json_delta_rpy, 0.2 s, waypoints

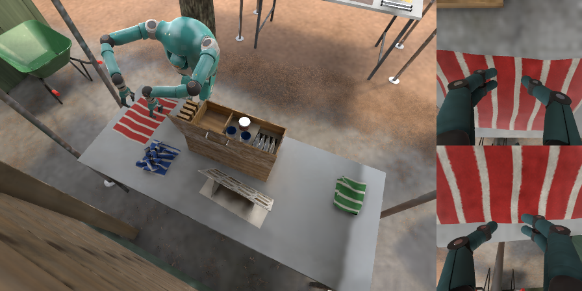R 521 -223 76, 1 -1 -100, 100 0 1, 40, tips 0 -29 146, 12 28 147, -12 28 147. L 513 22 75, -1 -1 -100, 100 0 -1, 40, tips 0 29 145, 12 -28 147, -12 -28 147. Base. Camera 1166 930 1382, -42 -26 -87, -48 88 -3

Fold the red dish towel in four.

{"right": {"position": {"x": -0.1, "y": -3.7, "z": -27.0}, "rotation": {"roll": 0.0, "pitch": 0.0, "yaw": -0.4}, "thumb": {"thumb_x": 0.0, "thumb_y": -0.3, "thumb_z": 0.1}, "index": {"index_x": 0.0, "index_y": 0.2, "index_z": 0.1}, "middle": {"middle_x": 0.0, "middle_y": 0.3, "middle_z": 0.1}}, "left": {"position": {"x": 4.4, "y": -0.7, "z": -27.5}, "rotation": {"roll": -0.1, "pitch": -0.6, "yaw": -0.5}, "thumb": {"thumb_x": 0.0, "thumb_y": 0.1, "thumb_z": 0.0}, "index": {"index_x": 0.0, "index_y": -0.1, "index_z": 0.0}, "middle": {"middle_x": 0.0, "middle_y": -0.1, "middle_z": 0.0}}, "base": {"forward": 0.0, "left": 0.7, "turn_left": 0.0}}
